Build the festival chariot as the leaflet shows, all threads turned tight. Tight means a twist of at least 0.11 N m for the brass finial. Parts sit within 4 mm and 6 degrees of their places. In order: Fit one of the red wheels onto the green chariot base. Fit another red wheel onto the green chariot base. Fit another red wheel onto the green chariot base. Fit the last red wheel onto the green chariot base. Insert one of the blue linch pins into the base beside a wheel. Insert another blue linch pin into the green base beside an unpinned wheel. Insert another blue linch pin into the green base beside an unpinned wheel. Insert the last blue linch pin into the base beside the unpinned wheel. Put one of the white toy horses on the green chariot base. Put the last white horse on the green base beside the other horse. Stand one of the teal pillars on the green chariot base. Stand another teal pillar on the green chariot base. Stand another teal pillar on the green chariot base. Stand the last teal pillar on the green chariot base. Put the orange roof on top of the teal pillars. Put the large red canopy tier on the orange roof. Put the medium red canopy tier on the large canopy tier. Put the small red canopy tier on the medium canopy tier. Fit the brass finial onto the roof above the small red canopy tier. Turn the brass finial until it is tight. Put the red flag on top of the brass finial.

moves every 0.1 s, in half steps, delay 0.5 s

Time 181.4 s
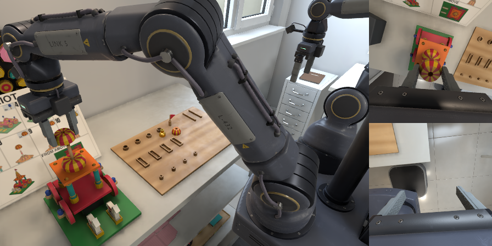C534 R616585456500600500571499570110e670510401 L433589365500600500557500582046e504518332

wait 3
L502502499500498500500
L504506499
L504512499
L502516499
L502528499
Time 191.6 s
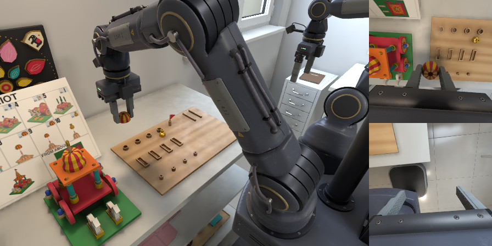C534 R616585456500600500571500570110e670510401 L460596397500600500573500568036e509514341

L440484421500480500500
L461502449500482500500
L484518475500488502500
L499516496
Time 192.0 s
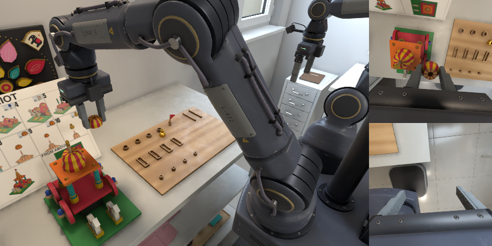C534 R616585456500600500571499570110e670510401 L445588379500600500568499573036e508514335

hold
hold
hold
hold
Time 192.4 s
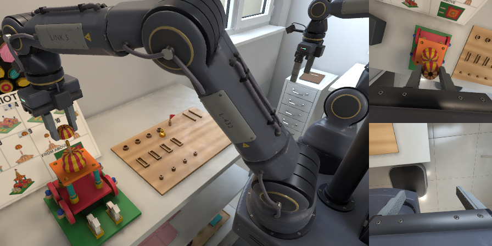C534 R616585456500600500571499570110e670510401 L434587365500600500558500582036e504517332

hold
hold
L504498499
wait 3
L502504499500498498500
L502512499
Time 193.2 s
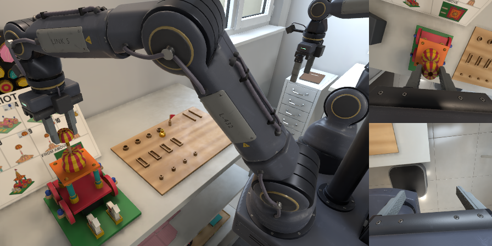C534 R616585456500600500571499570110e670510401 L434588365500600500557500582036e504517332

L502514499
L502516499
L500528498
L500538498
L502536499
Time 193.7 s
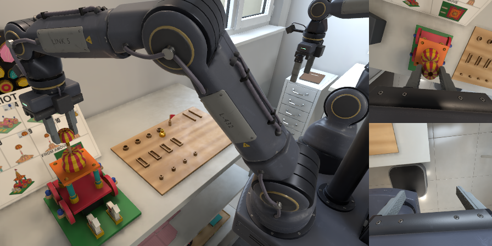C534 R616585456500600500571499570110e670510401 L434589365500600500557500582036e504517332

L502524500
hold
L502500499
hold
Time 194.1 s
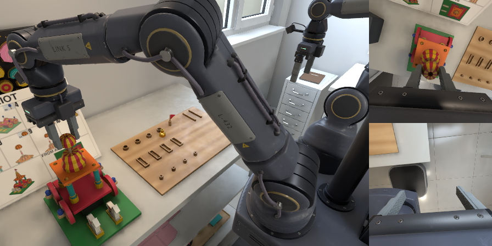C534 R616585456500600500571499570110e670510401 L434594365501600500556500583036e503518333

hold
L502498499500500500510
hold
hold
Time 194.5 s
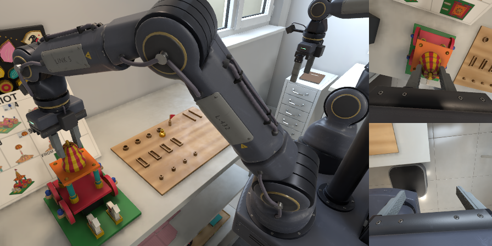C534 R616585456500600500571499570110e670510401 L434599365501600500556500583036e502519333

hold
hold
hold
L502496500
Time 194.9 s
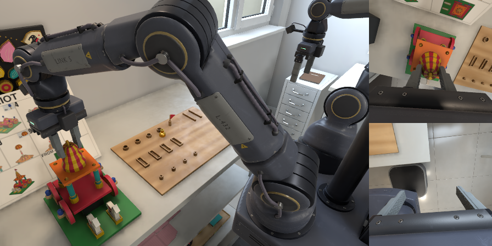C534 R616585456500600500571499570110e670510401 L434599365500600500556500583036e502519333

L502478500
L502458500500496500500
L505446503500474500500
L513448514500448500500
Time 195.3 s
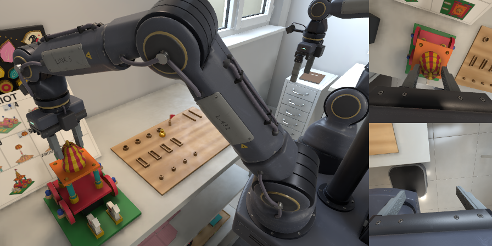C534 R616585456500600500571499570110e670510401 L434599365501600500556500583046e502519333

L526468535500430500500
L538490555500422502500
L549514568500426500500
L555530578500434500500
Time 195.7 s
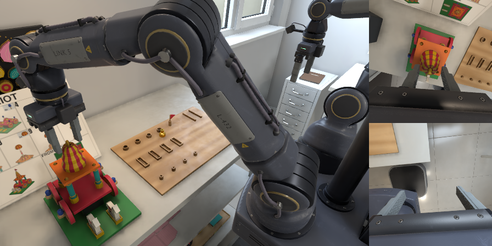C534 R616585456500600500571499570110e670510401 L434594365501600500553500585046e503518333

L555542578500444500500
L553546575500452500500
L553548575500456500500
L552548573502458500500
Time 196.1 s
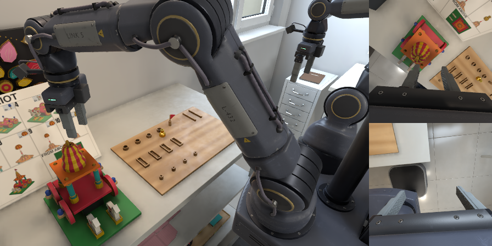C534 R616585456500600500571499570110e670510401 L440589374500600500504500600046e507515336

L552550573502458500500
L550548572500460500500
L551550575500460500500e501518552
L550550572502460500500e503520554
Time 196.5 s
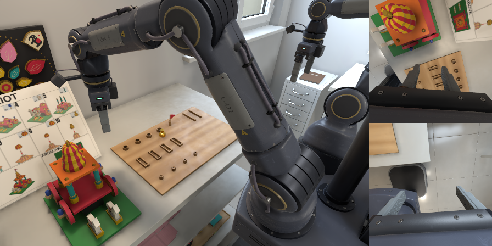C534 R616585457500600500571499570110e670510401 L452598392500600499464501593046e509514344

L550552570502462500500
L550552570500462500500
L551552575500460500500
L550550572502462500500
